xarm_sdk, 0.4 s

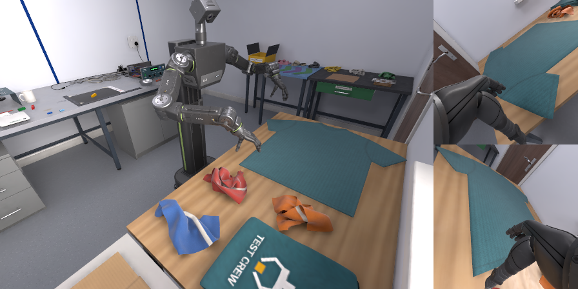R 562 -259 872, 0 0 -100, 70 71 0, 81, tips 13 -10 103, 18 89 104, 3 90 105, -11 90 102, -24 88 86. L 430 308 926, -4 -17 -98, -100 7 3, 81, tips 13 10 103, 18 -89 104, 3 -90 105, -11 -90 102, -24 -88 86. Base. Camera 975 -952 1412, -55 63 -54, 77 64 -3
right.set_servo_cartesian([562.0, -259.1, 872.5, -180.0, 0.0, 135.2])
right.set_gripper_position(850)
right.move_thumb(12.7, -10.5, 103.3)
right.move_index(17.7, 89.1, 104.2)
right.move_middle(3.3, 89.7, 105.2)
right.move_ring(-10.5, 90.0, 102.1)
right.move_little(-23.7, 88.0, 85.7)
left.set_servo_cartesian([430.1, 308.1, 926.5, 178.4, -10.1, -94.0])
left.set_gripper_position(850)
left.move_thumb(12.6, 10.4, 103.3)
left.move_index(17.7, -89.0, 104.2)
left.move_middle(3.4, -89.5, 105.2)
left.move_ring(-10.5, -90.1, 102.1)
left.move_little(-23.6, -87.9, 85.7)
base.move(0.0, 0.0, 0.0)

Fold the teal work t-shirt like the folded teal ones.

right.set_servo_cartesian([561.9, -259.2, 872.3, -180.0, -0.1, 135.2])
right.move_thumb(12.5, -10.3, 103.3)
right.move_index(17.8, 89.0, 104.3)
right.move_middle(3.3, 89.6, 105.3)
right.move_ring(-10.6, 89.9, 102.2)
right.move_little(-23.7, 87.8, 85.8)
left.set_servo_cartesian([450.8, 251.7, 896.5, 179.2, -5.9, -97.7])
base.move(0.0, 0.3, 0.0)
